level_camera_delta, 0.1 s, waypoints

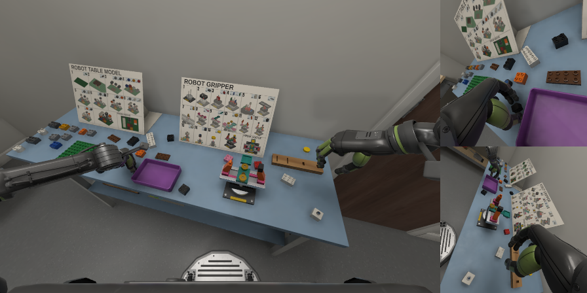R 306 361 243, 1 100 1, -77 0 64, 25, tips 15 27 124, 24 67 125, 7 67 125, -10 40 66, -22 39 59. L -373 561 374, -1 100 0, 52 0 -86, 25, tips 15 -27 125, 24 -67 125, 6 -67 125, -10 -40 66, -21 -40 59. Base. Head 0 49. Camera 1403, 0 75 66, 100 0 0

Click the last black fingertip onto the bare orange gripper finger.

R501501500500499500499t500500500i500500500m500500500r500500500l500500500 L500500501500500500490t500494500i500504500m500504500r500500500l500500499 B500500500 E500500
